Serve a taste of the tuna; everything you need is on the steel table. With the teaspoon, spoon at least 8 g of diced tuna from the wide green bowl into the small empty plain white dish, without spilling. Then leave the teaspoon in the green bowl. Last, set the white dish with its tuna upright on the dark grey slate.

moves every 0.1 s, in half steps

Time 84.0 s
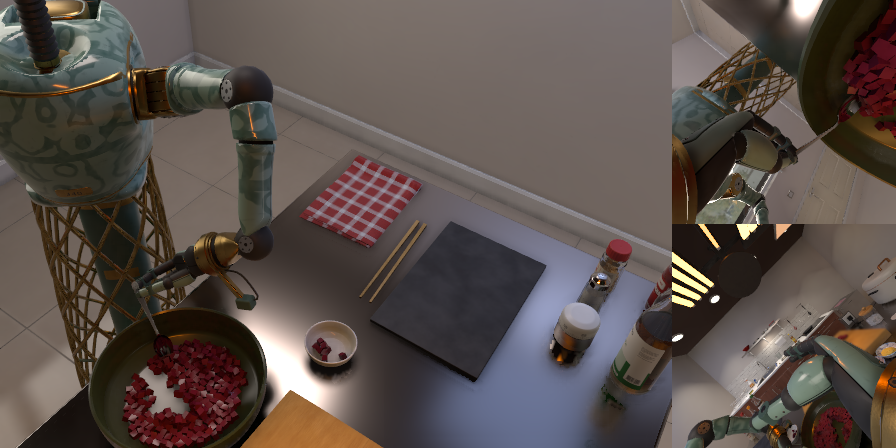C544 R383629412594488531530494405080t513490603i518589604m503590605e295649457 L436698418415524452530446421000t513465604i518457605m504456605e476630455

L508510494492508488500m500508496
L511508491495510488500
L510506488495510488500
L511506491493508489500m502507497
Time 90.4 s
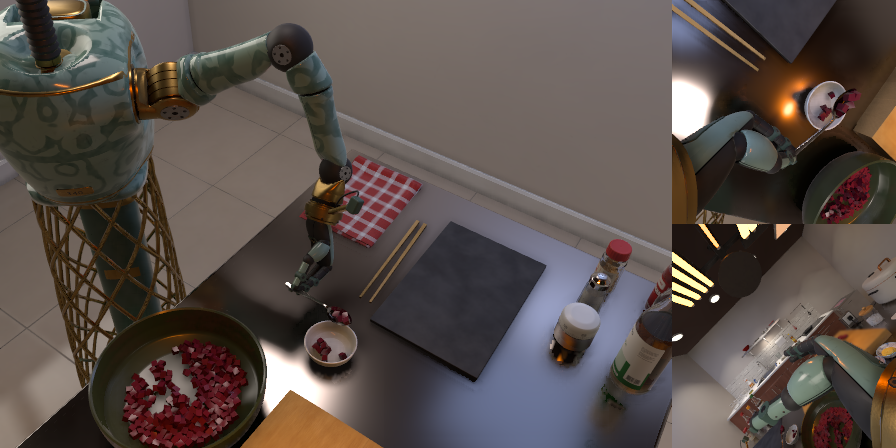C544 R384629412594488531530494405080t513490603i518589604m503590605e295648457 L495708432444525421469405492000t512465604i517456605m502456606e490628482

hold
hold
L497498500
hold
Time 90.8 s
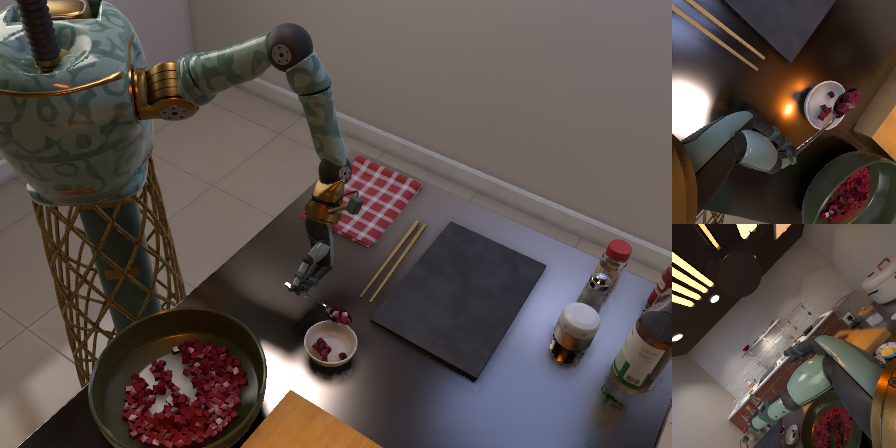C544 R384629412594488531530494405080t513490603i518589604m503590605e295648457 L495708432444525421469405492000t512465604i517456605m502456606e489627482

L496498502
hold
hold
L500498503509502495500
L502494504522506490500
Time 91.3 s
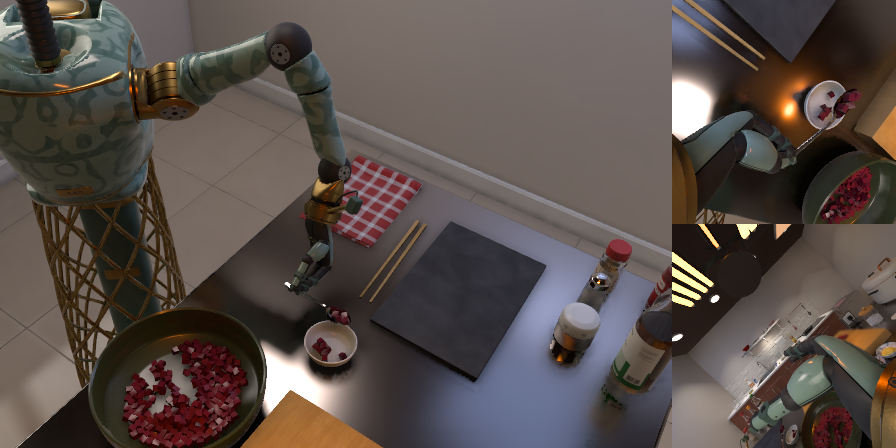C544 R384629412594488531530494405080t513490603i518589604m503590605e295648457 L495708432444528422467406490000t512465604i517456605m502456606e488626481

L503490503537508481500
L503488503549510473500
L503486500555512468500
L503486497558514468500
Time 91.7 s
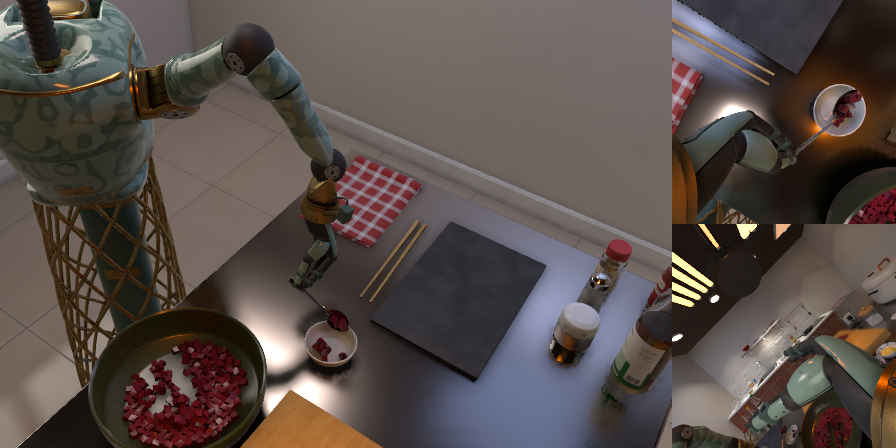C544 R384629412594488531530494405080t513490603i518589604m503590605e295648457 L496707432447562442450422463000t512465604i517456605m502456606e473619462

L502486494558514468500
L501488493558514468500
L502488494553520461500
L505490497546526458500
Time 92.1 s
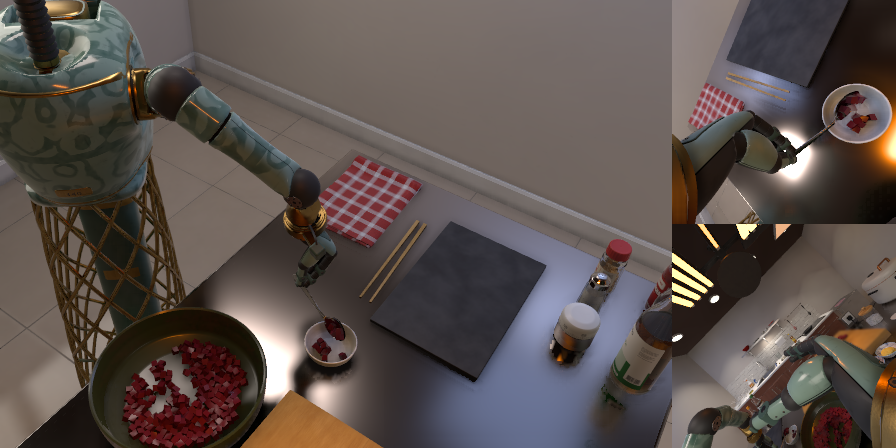C544 R383630412594488531530494405080t513490603i518589604m503590605e295649457 L497705432463591482428460444000t512465604i517456605m502456606e451627444

L505490497542530456500
L505490497542532456500t503477489m501506497
L507490495542532456500e436554483
L507490498542530456500e452544492
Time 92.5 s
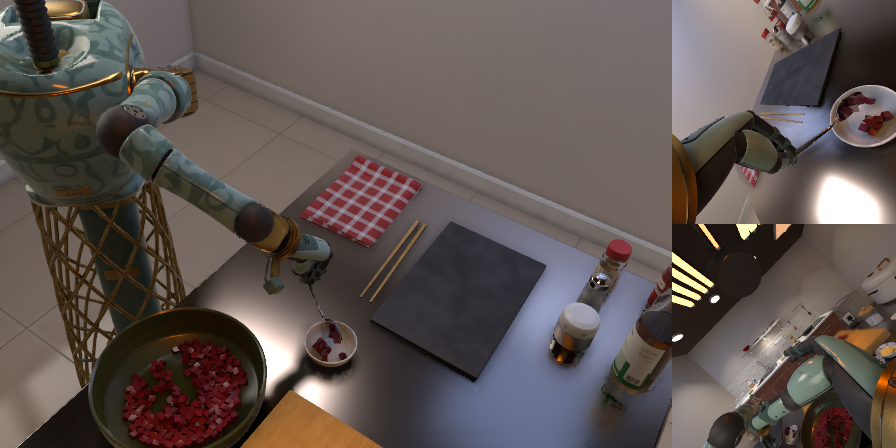C544 R383630412594488531530494405080t513490603i518589604m503590605e295649457 L499703432496598518410504457000t512465604i517456605m503456606e435638438

L507490498542530456500e471524497
L505492497540530455500e488512498
L505492494534528463500e498506499
L505494494526522472500e503512497
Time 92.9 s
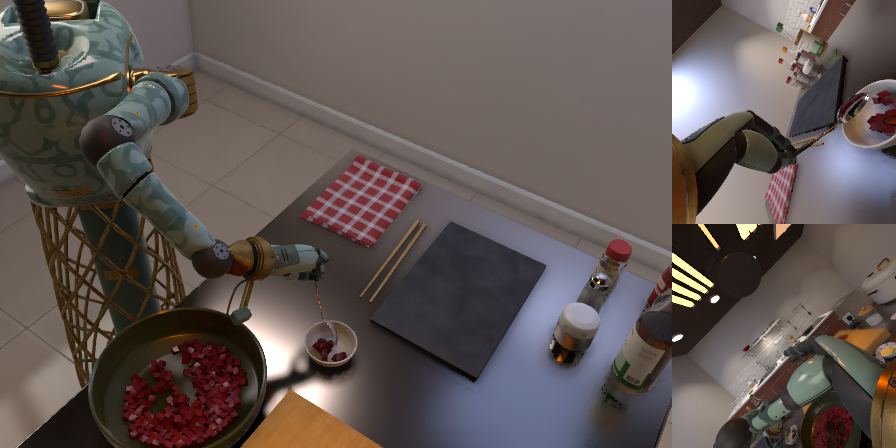C544 R383630412594488531530494405080t513490603i518589604m503590605e295649457 L501701431532585543410541485000t511465604i517457605m503455606e430641438

L504496498513512485500m501507496e503510497
L503498503501502498500
L506494508486488517500
L508492512472478537500
